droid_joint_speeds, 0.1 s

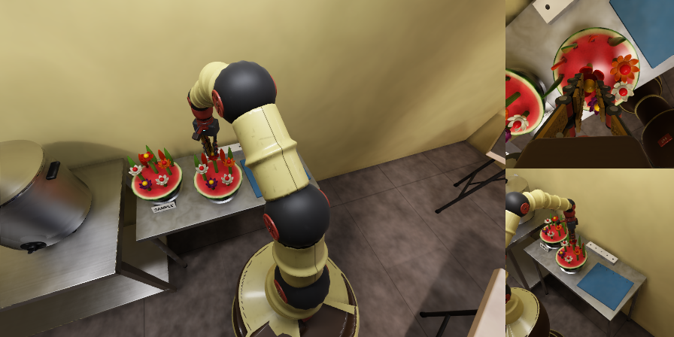R joints 8 21 25 82 0 52 45, 652 -86 264, 0 0 -100, -79 -61 0, 18. Torso joints 299. Camera 38 146 982, 47 -36 -80, -60 -80 0

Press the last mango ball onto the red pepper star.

[0.01, 0.05, 0.03, -0.01, 0.00, -0.06, -0.01, 1.00, 0.000]
